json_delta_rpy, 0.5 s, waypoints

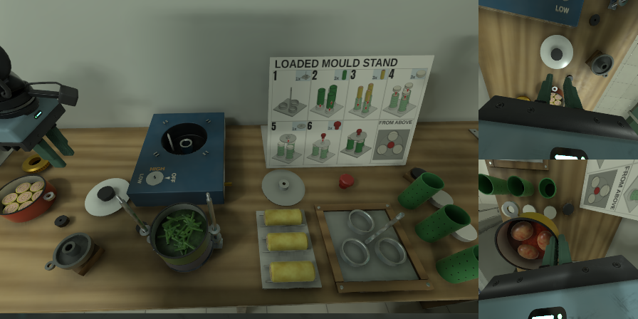R 510 -535 1037, 0 -1 -100, 95 30 -1, 4. L 479 367 979, -2 1 -100, -100 1 2, 22. Base. Head 0 50. Camera 185 0 1321, 64 0 -77, 0 -100 0

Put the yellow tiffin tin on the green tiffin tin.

{"right": {"position": {"x": -25.9, "y": 178.9, "z": 19.2}, "rotation": {"roll": 0.5, "pitch": 0.1, "yaw": -4.4}, "grip": 0.00}, "left": {"position": {"x": 41.3, "y": 160.1, "z": 0.4}, "rotation": {"roll": 0.4, "pitch": -0.3, "yaw": -1.4}}, "base": {"forward": 0.0, "left": -0.1, "turn_left": 0.0}, "head": {"pan": 0.1, "tilt": 0.0}}
